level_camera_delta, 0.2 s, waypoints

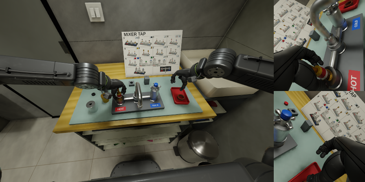R 210 332 341, 0 100 0, -39 0 92, 49, tips 12 8 105, 20 70 106, 6 70 105, -8 34 56, -18 33 50. L -90 362 298, 0 100 0, -62 0 -79, 35, tips 12 -16 105, 20 -63 105, 5 -63 105, -8 -33 55, -18 -33 50. Base. Head -6 48. Camera 445, 0 74 67, 100 0 0

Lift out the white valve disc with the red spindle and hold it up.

R500500500500501501501t500499500i500500500m500500500r500500499l500500500 L500500500499500500486t500491499i500505500m500507500r500499500l500500500 B500500500
